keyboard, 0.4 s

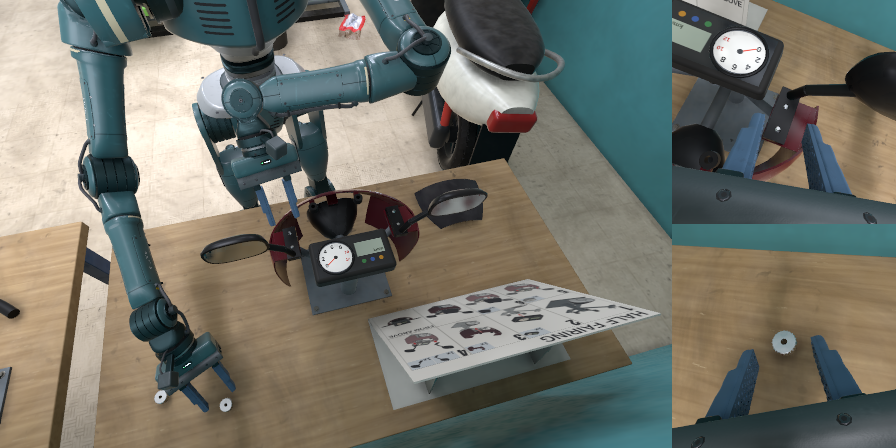R -237 749 10, 43 70 -57, -80 0 -60, 50. L -96 528 306, 25 77 -59, -92 0 -39, 36. Base. Camera 786, 1 88 48, 100 -1 0

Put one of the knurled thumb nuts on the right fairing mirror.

R> d10 f19 s15
